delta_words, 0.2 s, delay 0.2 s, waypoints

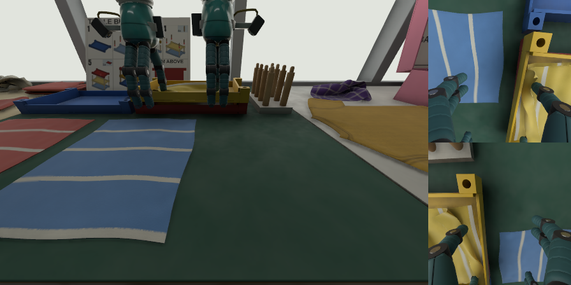R 6 73 337, 0 100 0, 1 0 -100, 110, tips 0 -64 146, 12 63 147, -12 63 146. L -136 76 339, 0 100 0, 0 0 100, 111, tips 0 64 145, 12 -63 147, -12 -63 146. Base. Head 0 32. Camera 144, 0 53 85, 100 0 0

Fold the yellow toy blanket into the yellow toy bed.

R up 19 tipaway 1 close 1t500500500i500500500m500501500 L up 19 away 2 tipaway 0 close 1t500500500i500499500m500500500 B500500500
